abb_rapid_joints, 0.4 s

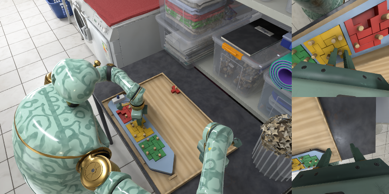R joints 124 70 -99 112 -121 116 7, 490 -356 166, -1 0 -100, -7 -100 0, 60. L joints 81 21 -74 121 123 -137 -72, 412 49 56, 0 0 -100, 61 79 0, 20. Torso joints 161. Base. Camera 131 -606 1014, 30 60 -74, 85 -52 -7
T_ROB_R: MoveAbsJ [124.3,70.2,-98.6,111.9,-120.6,116.3,6.6], vmax, fine, tool0;
T_ROB_R: g_MoveTo 60.1;
T_ROB_L: MoveAbsJ [81.1,21.1,-73.6,121.2,123.1,-137.1,-72.2], vmax, fine, tool0;
T_ROB_L: g_MoveTo 20.4;
Set_torso [160.7];
Set_base [0.0,0.0,0.0];

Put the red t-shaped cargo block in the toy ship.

T_ROB_L: MoveAbsJ [81.7,21.3,-73.7,121.6,123.5,-136.9,-71.7], vmax, fine, tool0;
T_ROB_L: g_MoveTo 25.3;
Set_base [0.0,0.2,0.0];
